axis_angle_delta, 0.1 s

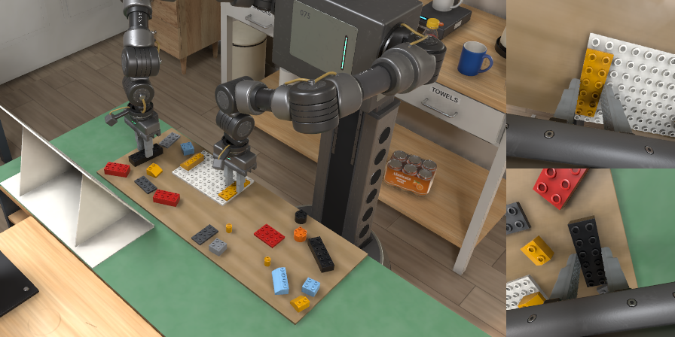R 549 -264 39, 0 0 -100, -8 -100 0, 29. L 464 11 35, 0 0 -100, 7 -100 0, 29. Base. Camera 1321 879 1172, -55 -51 -66, -70 71 3

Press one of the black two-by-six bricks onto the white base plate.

right position: 0.0 0.0 -0.1; rotation: -0.30 0.91 0.29 0.1; gripper: 2.9
left position: 0.0 0.0 0.0
base: 0.0 0.0 0.0
